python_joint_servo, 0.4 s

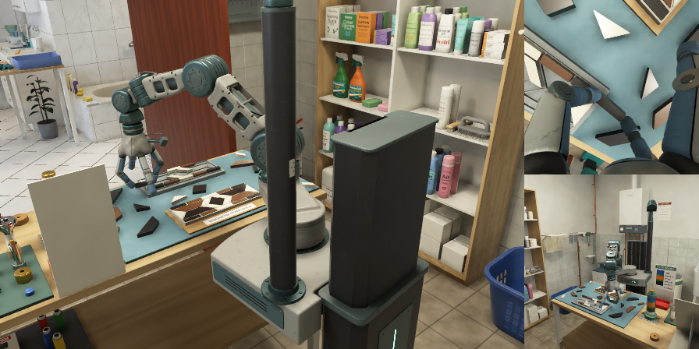R joints 30 -52 42 72 -4 67 -53, 636 100 922, -4 1 -100, 21 98 0, 48, tips 0 -34 157, 115 0 145, 0 33 157, -119 0 142. Torso joints 586. Base. Camera -563 653 1510, 68 -60 -42, -67 -74 -3
arm.servo_j([0.527, -0.902, 0.735, 1.261, -0.068, 1.177, -0.924])
arm.gripper.move(0.048)
arm.move_thumb(0.000, -0.034, 0.157)
arm.move_index(0.115, 0.000, 0.145)
arm.move_middle(0.000, 0.033, 0.157)
arm.move_ring(-0.119, 0.000, 0.142)
torso.move(0.586)
base.move(0.000, 0.000, 0.000)

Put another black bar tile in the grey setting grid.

arm.servo_j([0.364, -0.567, 0.960, 0.861, -0.038, 1.352, -1.198])
arm.gripper.move(0.033)
arm.move_thumb(0.000, -0.032, 0.157)
arm.move_middle(0.000, 0.030, 0.157)
